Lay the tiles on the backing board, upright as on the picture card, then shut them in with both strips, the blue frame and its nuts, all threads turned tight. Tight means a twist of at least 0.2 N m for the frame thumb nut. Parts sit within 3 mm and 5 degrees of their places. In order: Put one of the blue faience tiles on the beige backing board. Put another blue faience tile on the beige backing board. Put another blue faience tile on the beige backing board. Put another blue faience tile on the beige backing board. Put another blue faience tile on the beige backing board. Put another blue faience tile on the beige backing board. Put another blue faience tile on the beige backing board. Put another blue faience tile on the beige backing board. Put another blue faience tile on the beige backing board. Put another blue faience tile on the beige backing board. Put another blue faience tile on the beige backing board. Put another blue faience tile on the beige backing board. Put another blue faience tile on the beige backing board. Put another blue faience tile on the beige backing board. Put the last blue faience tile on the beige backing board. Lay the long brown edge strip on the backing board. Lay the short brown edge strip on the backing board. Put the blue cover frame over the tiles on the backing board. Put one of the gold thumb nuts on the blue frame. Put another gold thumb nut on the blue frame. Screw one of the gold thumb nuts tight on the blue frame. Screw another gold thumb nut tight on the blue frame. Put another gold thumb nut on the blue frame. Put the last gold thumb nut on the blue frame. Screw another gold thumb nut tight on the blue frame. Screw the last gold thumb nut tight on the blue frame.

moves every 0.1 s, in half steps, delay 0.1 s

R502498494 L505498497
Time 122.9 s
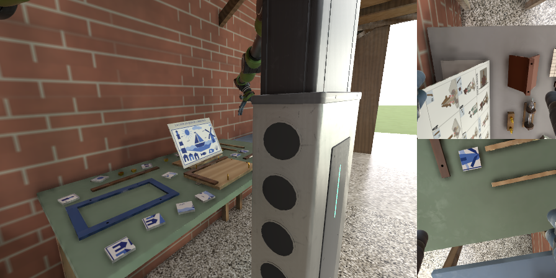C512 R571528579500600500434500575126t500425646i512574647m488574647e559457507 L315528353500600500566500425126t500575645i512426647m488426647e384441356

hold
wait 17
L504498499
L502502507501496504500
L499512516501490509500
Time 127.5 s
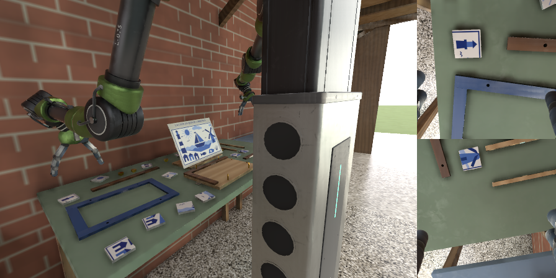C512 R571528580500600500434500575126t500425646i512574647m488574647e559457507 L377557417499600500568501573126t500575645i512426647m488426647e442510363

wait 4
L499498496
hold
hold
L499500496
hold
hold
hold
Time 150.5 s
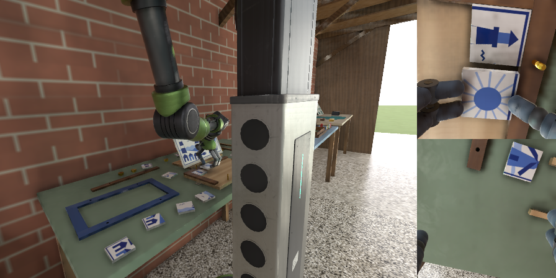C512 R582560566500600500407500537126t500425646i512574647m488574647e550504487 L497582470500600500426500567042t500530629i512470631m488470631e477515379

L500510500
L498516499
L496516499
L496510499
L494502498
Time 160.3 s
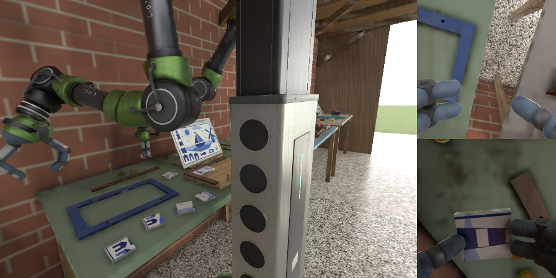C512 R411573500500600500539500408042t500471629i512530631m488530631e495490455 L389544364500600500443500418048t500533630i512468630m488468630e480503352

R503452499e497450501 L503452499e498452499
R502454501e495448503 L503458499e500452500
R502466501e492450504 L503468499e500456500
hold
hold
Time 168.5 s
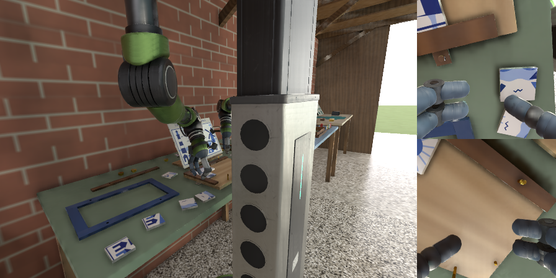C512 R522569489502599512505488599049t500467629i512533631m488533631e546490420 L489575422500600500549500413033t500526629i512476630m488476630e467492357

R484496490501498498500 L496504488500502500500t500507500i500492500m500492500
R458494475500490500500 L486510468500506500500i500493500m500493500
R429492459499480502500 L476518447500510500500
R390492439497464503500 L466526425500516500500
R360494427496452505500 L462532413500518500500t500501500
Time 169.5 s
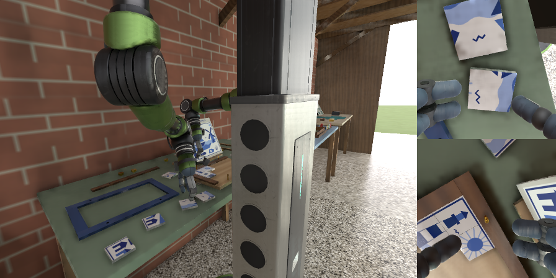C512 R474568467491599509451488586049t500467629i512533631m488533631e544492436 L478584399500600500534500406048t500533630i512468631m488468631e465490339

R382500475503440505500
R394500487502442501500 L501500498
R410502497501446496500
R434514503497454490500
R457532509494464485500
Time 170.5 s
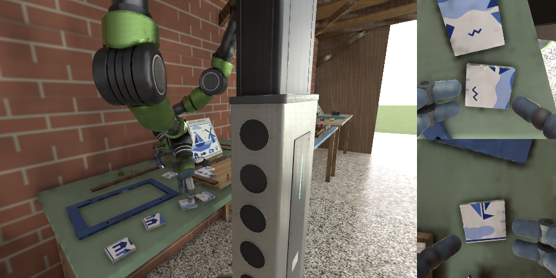C512 R449582465499600500411499546049t500467629i512533631m488533631e506484449 L478584399500600500534500406048t500533630i512468631m488468631e465490339

R503508499
R503500499500500500500
hold
hold
R502504501 L501504498
R502508501 L501510498
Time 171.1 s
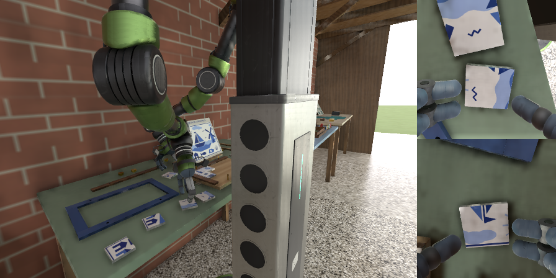C512 R449584465500600500411500546049t500467629i512533631m488533631e503483450 L478584399500600500534500406048t500533630i512468631m488468631e465490339

R503518499 L503520499
R503526499 L503528499
R503524499 L503524499
R502516501t500504501i500495500m500495500 L501516498t500496500i500504500m500504500
Rt500505501i500494500 Lt500495500i500505500m500505500
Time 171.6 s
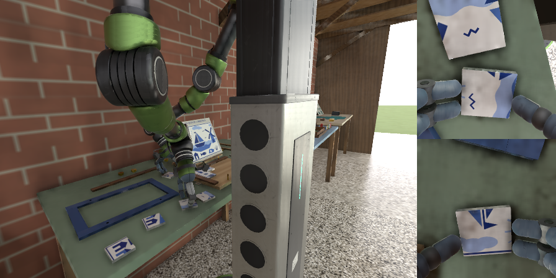C512 R449589465500600500411500546049t500467629i512533631m488533631e499481452 L478589399500600500534500406048t500533630i512468631m488468631e465490341

Rt500505500i500495500m500495500 Lt500495500i500505500m500505500
R503498499t500501500i500499500m500499500 L503498499t500499500i500501500m500501500
R503498499t500504498i500497499m500497499 L503498499t500496499i500503499m500503499
Rt500505498i500495498m500495498 Lt500495498i500504498m500505498
Rt500506498 Li500505498
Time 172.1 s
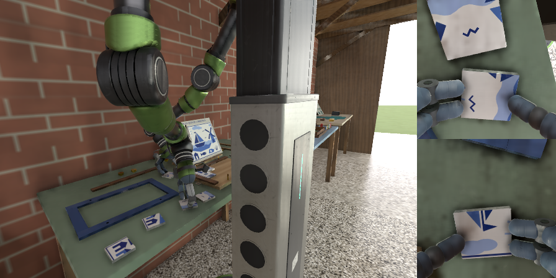C512 R449589465500600500411500546042t500470629i512530631m488529631e498480452 L478589399500600500534500406042t500530629i512470631m488470631e465490341

Lt500494497
Rt500507497i500494498m500494498 Lt500493497i500506498m500506498
Rt500508497 Lt500492497
Ri500493498m500493498
Lt500491497i500507498m500507498
Rt500510496i500492497m500492497
L503498499t500490496i500508498m500508498
hold
Rt500511495i500491497m500491497 Lt500489495i500509497m500509497
hold
Rt500513494i500490496m500490496 Lt500487494m500510496
hold
R501492498 Lt500486494i500511496m500511496
R503484499t500514494i500489496m500489496
R503464499
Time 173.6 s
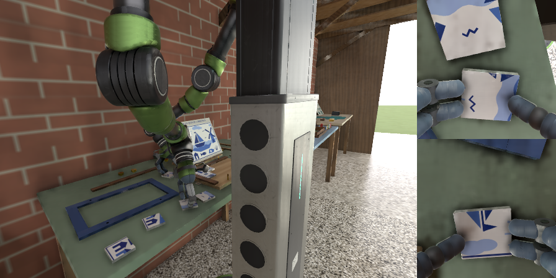C512 R449589465500600500411500546042t500470629i512530631m488530631e499480452 L478589398500600500534500406042t500530629i512470631m488470631e465490341

R502442501499498502500t500515493i500488496m500488496 Lt500485493i500512496m500512496
R506432502499492504500
R518442504500484506500t500517492i500487495m500487495 Lt500484492i500513495m500513495
R541462510502470507500
R572482518504452506500t500518491i500486494m500486494 Lt500482492i500514495m500514495
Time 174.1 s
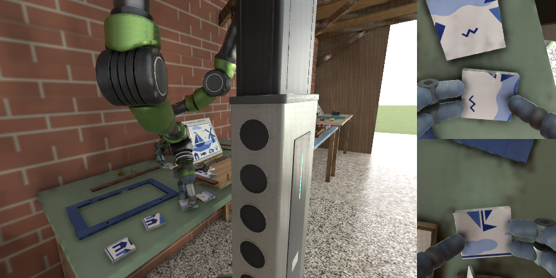C512 R451577466497600500409497540042t500470629i512530631m488530631e510486448 L478589398500600500534500406042t500530629i512470631m488470631e465490341

R603494527507434504500
R629498531508420501500i500485494m500485494 Lt500481491i500515494m500515494
R644500536510410497500t500519490
R650500538509406492500
R646498537510408491500
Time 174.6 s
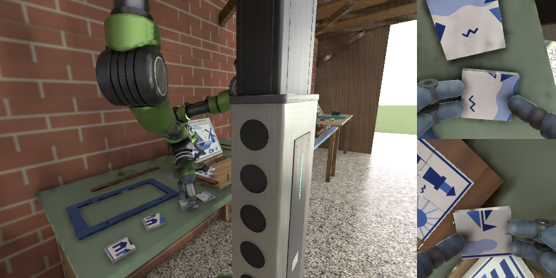C512 R476575473494600502402495483042t500470629i512530631m488530631e535491440 L478589398500600500534500406042t500529629i512470631m488470631e465490341

R638498534508412490500
R615502528506426489500
R586508521503444491500
R552518514500462494500
R527530507496478499500
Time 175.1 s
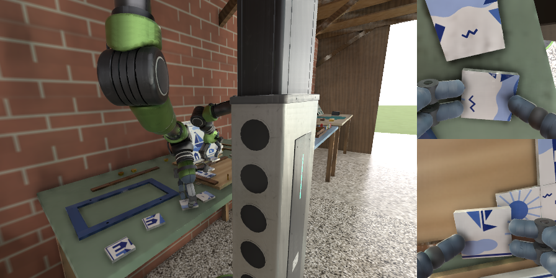C512 R503576480500600503427502431042t500471629i512530631m488530631e559489428 L478589398500600500534500406042t500529629i512470631m488470631e465490341

R509532503496490501500
R504526501497496501500
R502514501
R502506501500498500500
hold
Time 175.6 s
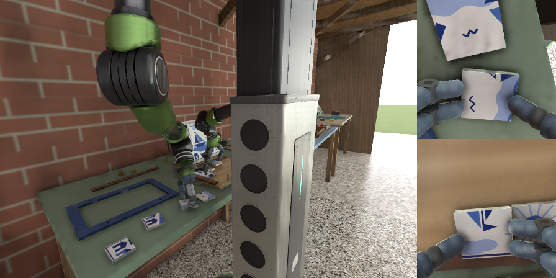C512 R505582480500600500433500426042t500471629i512530631m488530631e560489426 L478589399500600500534500406042t500529629i512470631m488470631e465490341

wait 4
R499500497
hold
hold
hold
R498504499
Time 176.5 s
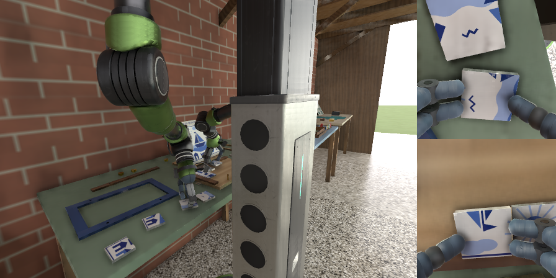C512 R505582480500600500433500426042t500471629i512530631m488530631e559489426 L478589398500600500534500406042t500529629i512470631m488470631e465490341

R498512499
R498516499
R498516499
R496510499
R494504498
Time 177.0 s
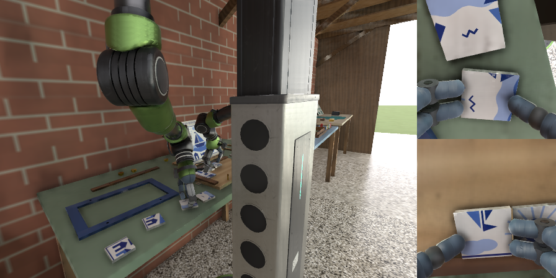C512 R505585480500600500433500426042t500471629i512530631m488530631e558489427 L478589398500600500534500406042t500529629i512470631m488470631e465490341

R492500497
R492498499
R496500501
R496504499t500515493i500488496m500488496
Rt500505498i500496499m500496499
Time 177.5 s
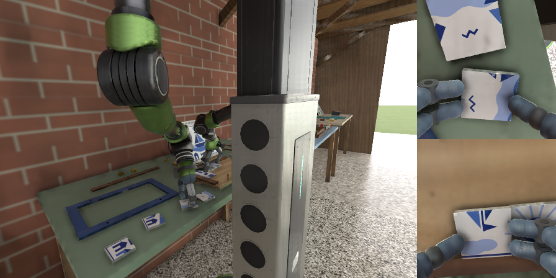C512 R504585480500600500433500426042t500470629i512530631m488530631e557490428 L478589399500600500534500406042t500529629i512470631m488470631e465490341

Rt500499500i500501500m500501500
Rt500498500i500503500m500503500
Rt500498500
hold
Ri500503501m500503501
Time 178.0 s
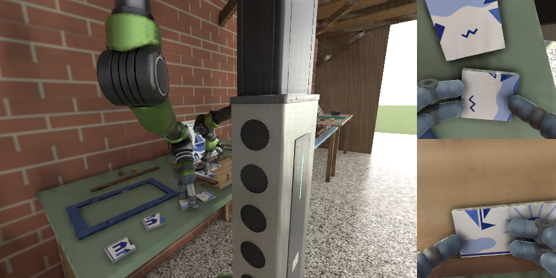C512 R503586480500600500433500426044t500469629i512530630m488530630e557490428 L478589398500600500534500406042t500529629i512470631m488470631e465490341

Ri500503501
Ri500503501m500503501
Ri500503501
Ri500503501m500503501
hold
R500500500m500503502
R500494500i500503502 L500494500
R501482498 L500486500
R503462499500502500500i500500501 L501468498
R508448501500508500500t500499500i500498499m500499499 L503452499
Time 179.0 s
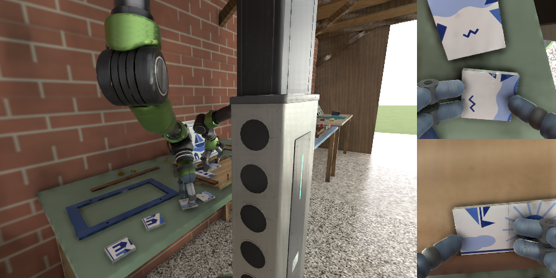C512 R503584480500600500433500426049t500468629i512534632m488534632e557490428 L478588399500600500534500406042t500529629i512470631m488470631e465490340

R523452506502524501500m500498498 L504442506500498500500
R540466512502544501500 L508442515500496500500
R562482521500568500500 L516456535500492500500
R580492527500588500500 L526474555500488500500
R591498531500602500500 L535488577500484500500
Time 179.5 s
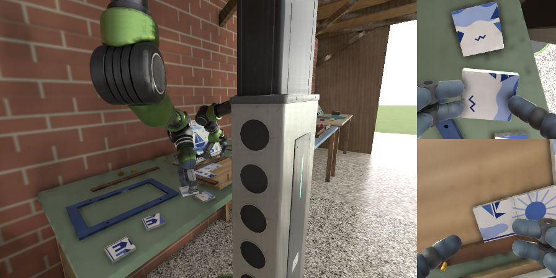C512 R510575482499600501416500445049t500467629i512533631m488532630e559489424 L479577401500600500536500407042t500529629i512470631m488470631e465490338

R596500535503608499500 L542496594500480500500
R598500533503610499500 L547498605500476500500
R598500533505610497500 L549498610501474498500
R597500531505610497500 L551498610501474498500
R597500531507612498500 L551498610501476498500
